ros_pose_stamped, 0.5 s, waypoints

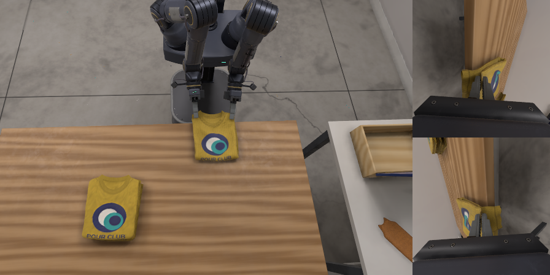R 460 -88 835, 84 5 -54, -54 1 -84, 3. L 472 77 835, 84 -11 -54, 54 0 84, 5. Base. Camera 988 -138 1892, -36 8 -93, 6 100 6
right_pose: {position: {x: 0.4604, y: -0.0881, z: 0.8348}, orientation: {x: -0.628, y: 0.614, z: -0.321, w: 0.355}}
right_gripper: {position: 0.0034}
left_pose: {position: {x: 0.4720, y: 0.0768, z: 0.8347}, orientation: {x: 0.640, y: 0.600, z: 0.303, w: 0.373}}
left_gripper: {position: 0.0052}
base: {forward: 0.0000, left: 0.0000, turn_left: 0.000}

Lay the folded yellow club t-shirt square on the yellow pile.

right_pose: {position: {x: 0.4563, y: -0.0880, z: 0.8244}, orientation: {x: -0.630, y: 0.613, z: -0.322, w: 0.352}}
right_gripper: {position: 0.0018}
left_pose: {position: {x: 0.4672, y: 0.0767, z: 0.8240}, orientation: {x: 0.640, y: 0.600, z: 0.303, w: 0.372}}
left_gripper: {position: 0.0071}
